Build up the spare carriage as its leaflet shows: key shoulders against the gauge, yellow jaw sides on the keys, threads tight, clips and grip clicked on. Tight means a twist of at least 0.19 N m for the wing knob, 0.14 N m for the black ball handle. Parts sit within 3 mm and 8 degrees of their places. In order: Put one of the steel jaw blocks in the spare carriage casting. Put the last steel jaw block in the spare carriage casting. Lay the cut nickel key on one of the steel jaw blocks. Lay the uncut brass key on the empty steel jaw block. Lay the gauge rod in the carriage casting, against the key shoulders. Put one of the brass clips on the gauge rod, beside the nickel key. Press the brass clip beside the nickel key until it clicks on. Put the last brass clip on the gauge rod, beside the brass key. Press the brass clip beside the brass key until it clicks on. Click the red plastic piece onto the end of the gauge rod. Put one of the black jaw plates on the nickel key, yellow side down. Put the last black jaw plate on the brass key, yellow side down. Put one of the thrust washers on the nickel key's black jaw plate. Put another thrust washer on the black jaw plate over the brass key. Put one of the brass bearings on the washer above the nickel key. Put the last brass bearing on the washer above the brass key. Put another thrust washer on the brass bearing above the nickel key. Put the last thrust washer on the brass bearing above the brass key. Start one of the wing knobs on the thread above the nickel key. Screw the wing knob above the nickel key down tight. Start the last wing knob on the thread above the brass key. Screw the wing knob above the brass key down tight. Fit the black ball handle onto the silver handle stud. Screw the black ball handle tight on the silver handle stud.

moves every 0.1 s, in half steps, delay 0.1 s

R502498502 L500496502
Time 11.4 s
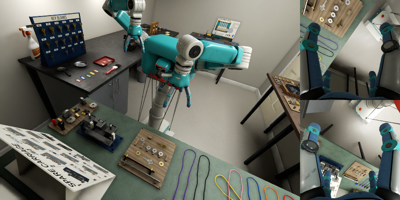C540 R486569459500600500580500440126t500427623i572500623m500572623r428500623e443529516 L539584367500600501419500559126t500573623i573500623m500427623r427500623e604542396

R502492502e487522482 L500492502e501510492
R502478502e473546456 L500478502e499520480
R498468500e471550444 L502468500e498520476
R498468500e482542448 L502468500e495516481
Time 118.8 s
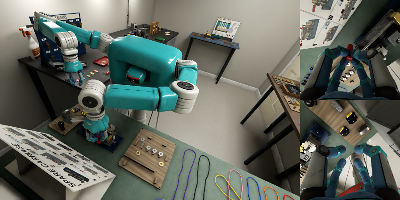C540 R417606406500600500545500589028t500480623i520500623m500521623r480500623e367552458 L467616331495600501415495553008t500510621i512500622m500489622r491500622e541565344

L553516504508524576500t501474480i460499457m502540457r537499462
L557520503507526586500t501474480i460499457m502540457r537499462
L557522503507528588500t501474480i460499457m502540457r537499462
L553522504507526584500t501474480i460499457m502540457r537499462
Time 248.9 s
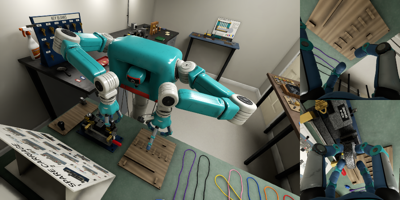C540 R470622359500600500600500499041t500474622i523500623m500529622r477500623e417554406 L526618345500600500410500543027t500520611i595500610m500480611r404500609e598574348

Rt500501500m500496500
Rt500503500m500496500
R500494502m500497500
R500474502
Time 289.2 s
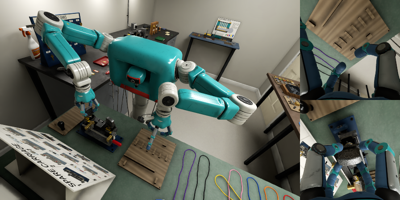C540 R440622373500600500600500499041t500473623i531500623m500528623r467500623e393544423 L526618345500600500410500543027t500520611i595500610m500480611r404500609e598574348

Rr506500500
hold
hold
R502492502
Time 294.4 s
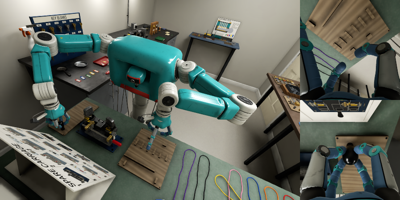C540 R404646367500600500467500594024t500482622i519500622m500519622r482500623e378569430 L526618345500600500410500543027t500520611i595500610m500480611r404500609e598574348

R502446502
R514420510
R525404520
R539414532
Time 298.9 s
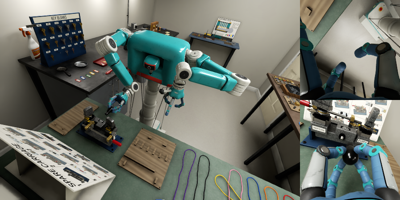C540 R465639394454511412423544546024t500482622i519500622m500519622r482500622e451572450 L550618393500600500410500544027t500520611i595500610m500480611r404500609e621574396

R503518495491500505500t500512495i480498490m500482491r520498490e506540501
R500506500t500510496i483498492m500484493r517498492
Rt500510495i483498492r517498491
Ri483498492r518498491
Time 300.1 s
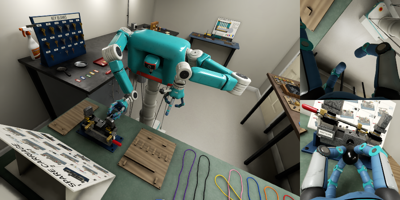C540 R465643387458501409418542539024t500482622i519500622m500519622r482500623e456579450 L550618393500600500410500544027t500520611i595500610m500480611r404500609e621573396

R494496489i483498492r518498491
R497496492i483498491r518498491
Rt500511495i482498491m500483492r518498490
Rt500513494i480498489m500481490r521498488
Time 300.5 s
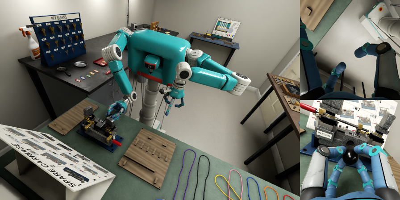C540 R464643384458501409418542539024t500482622i519500622m500519622r482500623e455579450 L550618393500600500410500544027t500520611i595500610m500480611r404500609e621573396

Rt500514492i478498487m500478488r523498486
Rt500515492i477498487r524498486
R498496498485500468500t500514493i478498488r523498487e506496499
R498496498464500425500i479498488m500479489r522498487e506496499
R498496498452500400500t500513494i480498489m500480490r521498488e502498500
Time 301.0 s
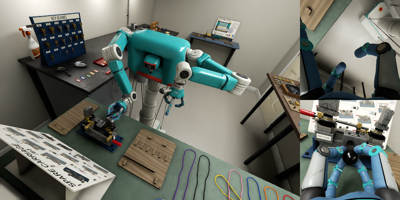C540 R464643384458501409427559535024t500482622i519500622m500519622r482500623e456579450 L550618393500600500410500544027t500520611i595500610m500480611r404500609e621573396

R498496498449500392500i480498489r521498488e500498500
R498496498449500392500i480498490m500481490r521498489e502500500
R498498498449500394500i480498490r521498489e502502500
R498498498464500423500i481498490r521498489e500502500
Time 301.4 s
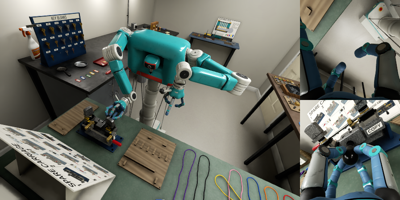C540 R464643384459500409493600504024t500482622i519500622m500519622r482500623e456578450 L550618393500600500410500544027t500520611i595500610m500480611r404500609e621573396

R498498498485500466500t500513494i481498490r520498489
Ri481498490r520498489
Ri481498490m500482491r520498489
Rt500511494i483498491m500483492r519498490
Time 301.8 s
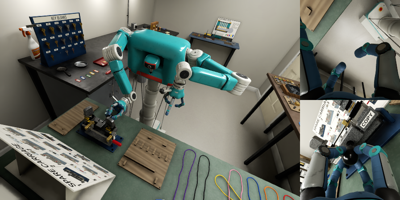C540 R464643384459500409518598492024t500482622i519500622m500519622r482500623e456578450 L550618393500600500410500544027t500520611i595500610m500480611r404500609e621573396

Rt500505498i492499497m500492497r509499496
Rt500499500i501500500m500501500r499500500
Rt500498500i502500500m500502500r498500500
R498498498502502502500t500497500i503500500m500503500r497500500
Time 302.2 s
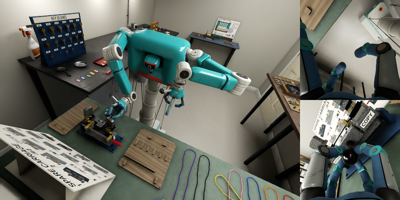C540 R464643384459500409518598492027t500480622i520500622m500520623r481500623e456578450 L550618393500600500410500544027t500520611i595500610m500480611r404500609e621573396

R498498500515502532500e500502500
R503496504534500574500t500498500m500502500e500502500
R503496506545500596500t500499500i500500499m500501500e500502500
R503496504546500602500t500499500i501500500m500501500r498500500e502504500
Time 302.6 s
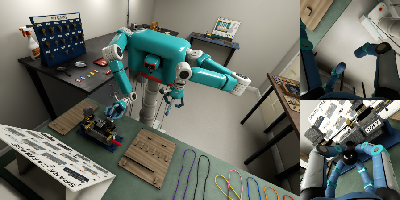C540 R464643384458500409482598509032t500478622i523500622m500522622r478500623e456578450 L550618393500600500410500544027t500520611i595500610m500480611r404500609e621573396

R503498504548500602500t500499500i501500501m500501500r497500500e502502500
R503498504548500604500e500502500
R501496504548500604500t500499501i501500501m500501501e500500500
R501498504548500602500e500502500
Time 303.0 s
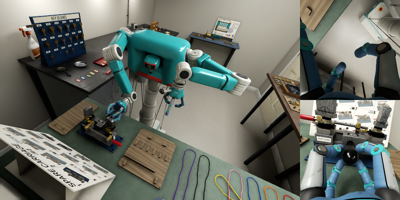C540 R464643385458500409421549537033t500477622i524500623m500523622r476500623e457578450 L550618393500600500410500544027t500520611i595500610m500480611r404500609e621573396

R500498502548500602500t500499500i501500500e500502500
R502498502548500604500t500499500m500501500e500502500
R502498502548500604500e500502500
R500496502548500602500e500500500
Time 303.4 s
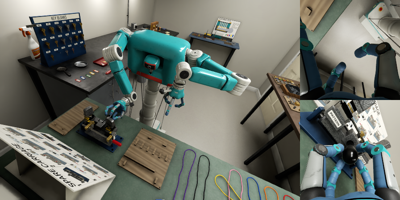C540 R464643385458500409412477541035t500476623i524500623m500524623r475500623e457579450 L550618393500600500410500544027t500520611i595500610m500480611r404500609e621573396

R500496502548500602500e500500500
R500498502548500602500e500502500
R500498502535500571500e500500500
R500496500515500530500
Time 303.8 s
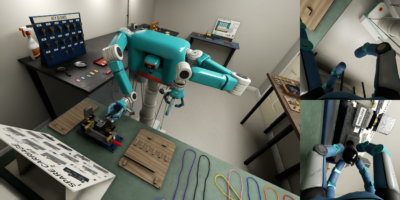C540 R464643385458500409464408517036t500475623i525500623m500525623r475500623e457579450 L550618393500600500410500544027t500520611i595500610m500480611r404500609e621573396

R500496502503500508500
hold
Rt500501500i499500500m500498500r501500500
Rt500505500i496500500m500495500r505500500
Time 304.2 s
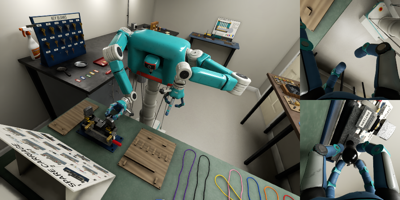C540 R464643385458500409471405514036t500475623i525500623m500525623r475500623e457578450 L550618393500600500410500544027t500520611i595500610m500480611r404500609e621573396

R500498500500500498500
Rt500505500i496500500m500495500r505500500
Rt500505500i495500500m500495500r505500500
R502496502498500498500t500499500m500499500r501500500
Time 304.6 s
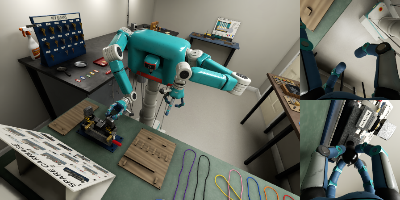C540 R464643385458500409470406514028t500480623i521500623m500521624r479500623e457578450 L550618393500600500410500544027t500520611i595500610m500480611r404500609e621573396

R502496502497500496500t500502499i497500499m500496498r503500499
R500496500485500468500t500508496i490500495m500488494r512500494e498500500
R500498502467500428500t500514493i483500491m500480490r520500490e500500500
R500498502455500406500t500516492i480500489m500478489r522500488e500502500
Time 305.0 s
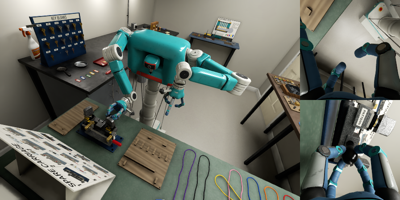C540 R464643385458500409454414521026t500481623i519500623m500519623r480500623e457578450 L550618393500600500410500544027t500520611i595500610m500480611r404500609e621573396

R502498502452500400500m500479489e500504500
R503498504452500398500t500514493e500502500
R501498504452500398500e500502500
R501498504452500398500e502500500
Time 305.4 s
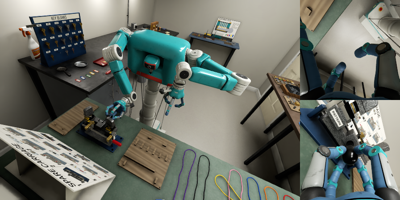C540 R464643384458500409414470540024t500481623i519500622m500519623r481500623e457579450 L550618393500600500410500544027t500520611i595500610m500480611r404500609e621573396

R503498504452500398500e502502500
R503498504452500398500e500502500
R501498504452500398500e500502500
R503498504452500398500e500502500
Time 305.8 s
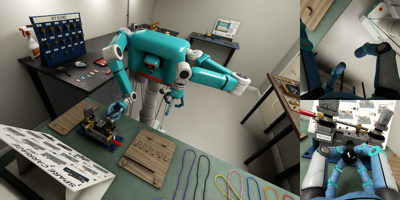C540 R464643384458500409427560534024t500481623i519500622m500519623r481500623e456579450 L550618393500600500410500544027t500520611i595500610m500480611r404500609e621573396

R503498504452500398500e500502500
R501498504452500398500e502502500
R503498504452500400500e502502500
R503498504467500428500e502502500
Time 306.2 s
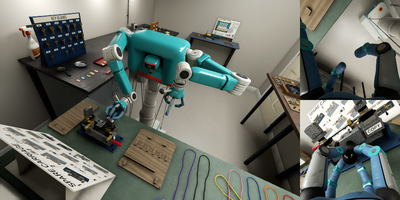C540 R464643384458500409492600504024t500481623i519500622m500519623r481500623e456579450 L550618393500600500410500544027t500520611i595500610m500480611r404500609e621573396

R503498504485500468500
hold
hold
Rt500513494i483499492m499482491r519499491
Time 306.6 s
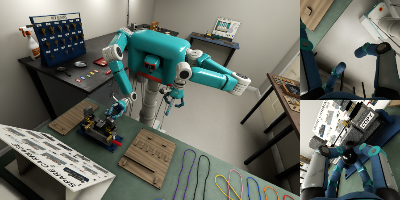C540 R464643384458500409516598492024t500481623i519500622m500519623r481500623e456579450 L550618393500600500410500544027t500520611i595500610m500480611r404500609e621573396

Rt500506498i492500497m500491497r509500497
R503498504502498502500t500499500i501500500m500501500r499500500
R500496502505500509500t500498500i502500500m500502500r498500500
R500496502521500545500t500497500i503500500m500503500r497500500e502500500
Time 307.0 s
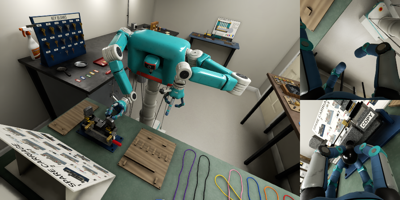C540 R464643385458500409515599493026t500480623i520500623m500519623r480500623e456579450 L550618393500600500410500544027t500520611i595500610m500480611r404500609e621573396

R500496502537500581500t500497499m500503499r497500499e500502500
R500496502545500598500i502500500e500502500
R500498502548500602500t500498500m500502500r498500500e500502500
R500498500548500602500i502500500e500502500
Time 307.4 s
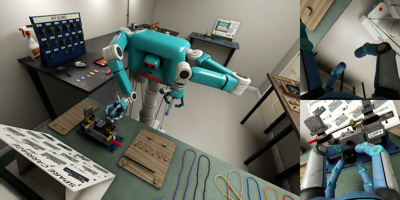C540 R464643385458500409457588520033t500477622i523500623m500523622r477500622e457578450 L550618393500600500410500544027t500520611i595500610m500480611r404500609e621573396

R500498500548500602500m500502501r499500501e500502500
R500496502548500602500e500500500
R502496502548500602500r499500500e500502500
R502496502548498602500e500498500
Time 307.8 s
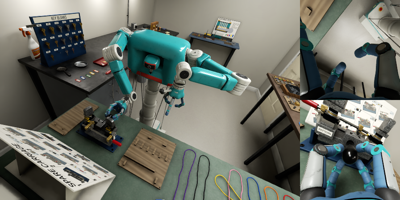C540 R464643385458500409412522541036t500476623i524500623m500524623r476500623e457578450 L550618393500600500410500544027t500520611i595500610m500480611r404500609e621573396

R500496502548498602500e498498500
R500496502546500602500e500504500
R500498502546500602500e500504500
R500498502548500602500e500500500
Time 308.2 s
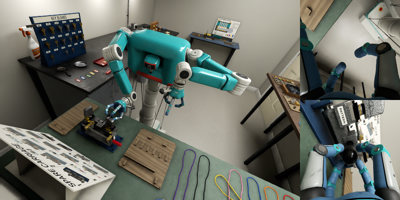C540 R464643385458500409421451536036t500476623i524500623m500525623r475500623e457578450 L550618393500600500410500544027t500520611i595500610m500480611r404500609e621573396

R500496500545500596500e500500500
R500496502527500561500
R500498502509500521500
hold
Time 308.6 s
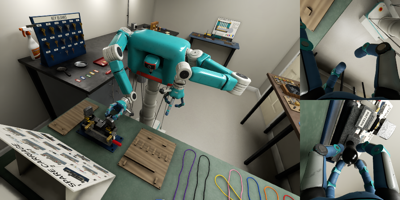C540 R464643385458500409470406514036t500476623i524500623m500525623r475500623e457578450 L550618393500600500410500544027t500520611i595500610m500480611r404500609e621573396

R500498502500500500500
hold
hold
R502496502
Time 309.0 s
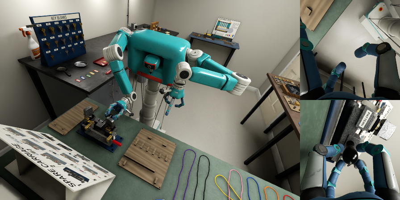C540 R464643385458500409470406514036t500476623i524500623m500525623r475500623e457578450 L550618393500600500410500544027t500520611i595500610m500480611r404500609e621573396

hold
hold
hold
Rt500505500i495500500m500495500r505500500
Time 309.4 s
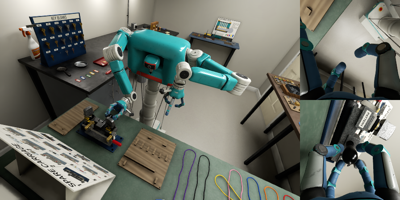C540 R464643385458500409470406514036t500476623i524500623m500525623r475500623e457578450 L550618393500600500410500544027t500520611i595500610m500480611r404500609e621573396

R500498502
R500498502500500498500m500494500r505500500
Rt500505500i495500500m500494500r505500500
Rt500499500i497500500m500499500r501500500
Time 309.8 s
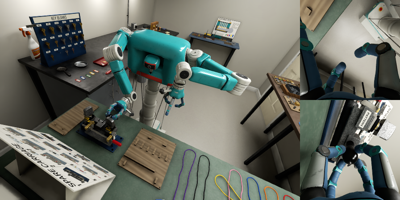C540 R464643385458500409469406514028t500480623i521500623m500521624r479500623e457578450 L550618393500600500410500544027t500520611i595500610m500480611r404500609e621573396

R500498502497500492500t500505498i492500497m500491496r508500497
R500498500479500457500t500511495i484500492m500483491r516500492e496504501
R500498500461500419500t500515492i479500488m500477487r522500488e498504500
R500498502455500402500e500502500
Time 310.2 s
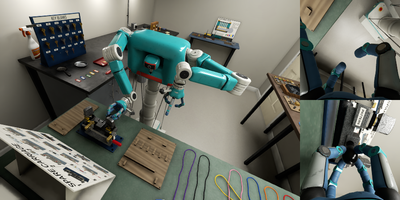C540 R464643385458500409449417523025t500481623i519500623m500519623r481500623e457578450 L550618393500600500410500544027t500520611i595500610m500480611r404500609e621573396

R500498502454500398500m500479489r520500489e498498500
R501498504452500398500e502502500
R503498504452500398500e502502500
R503498504452500398500e502502500
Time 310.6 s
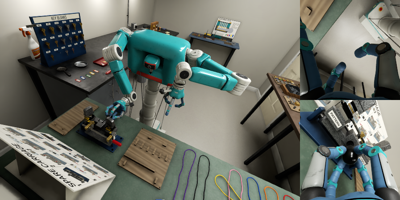C540 R464643384458500409412475540024t500482622i519500623m500519623r481500623e457578450 L550618393500600500410500544027t500520611i595500610m500480611r404500609e621573396

R501498504452500398500e500502500
R503498504454500400500e500502500
R503498504454500400500e500502500
R503498504452500398500e502502500
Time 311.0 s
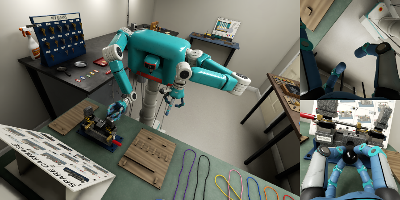C540 R464643384458500409430564532024t500482622i519500623m500519623r481500623e456578450 L550618393500600500410500544027t500520611i595500610m500480611r404500609e621573396

R502498502452500398500e502502500
R502498502452500398500e502504500
R503498504455500404500e502504500
R503498504473500439500
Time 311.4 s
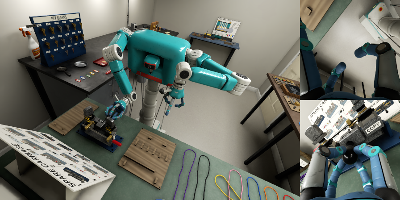C540 R464643384458500409497600501024t500482622i519500623m500519623r481500623e457579450 L550618393500600500410500544027t500520611i595500610m500480611r404500609e621573396

hold
hold
hold
Rt500507497i490500495m500489495r510500495
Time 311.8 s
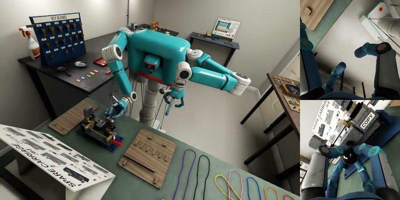C540 R464643384458500409514599494024t500482622i519500623m500519623r481500623e456579450 L550618393500600500410500544027t500520611i595500610m500480611r404500609e621573396

Rt500499500i499500500m500499500r501500500
Rt500498500i501500500m500501500r499500500
R502498502503500510500t500498500i502500500m500503500r497500500
R500498502519500544500t500497500i503500500m500503500r497500500e506502499
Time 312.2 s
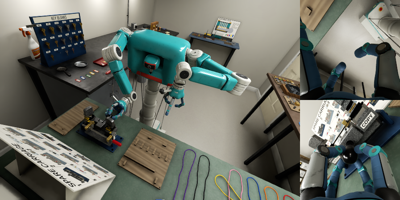C540 R464643385458500409514599494028t500480623i520500623m500520623r480500623e456579450 L550618393500600500410500544027t500520611i595500610m500480611r404500609e621573396

R500496502537500581500e504500499
R500496500545500598500m500502500e500500500
R500496500548500602500i502500500m500502500e500500500
R500498502548500602500r499500500e500502500
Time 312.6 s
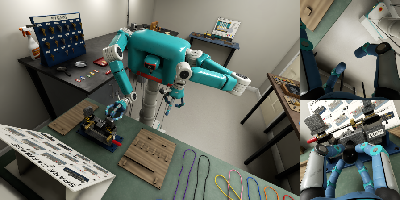C540 R464643385458500409456587520033t500477623i523500623m500523623r477500623e457579450 L550618393500600500410500544027t500520611i595500610m500480611r404500609e621573396

R500496502548500602500t500499500e500500500
R500496502548500602500i501500500r499500500e500500500
R500496502548500602500r499500500e500500500
R500498502548500602500e498502500
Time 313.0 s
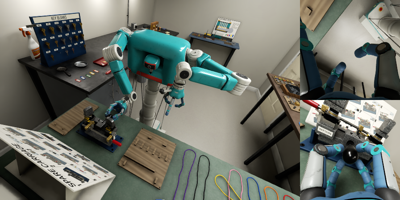C540 R464643385458500409414531540035t500476623i524500623m500524623r476500623e457578450 L550618393500600500410500544027t500520611i595500610m500480611r404500609e621573396

R500498502548500600500e498500500
R500496500548500600500e500498500
R500496500546500602500e500502500
R502498502546500602500e500504500
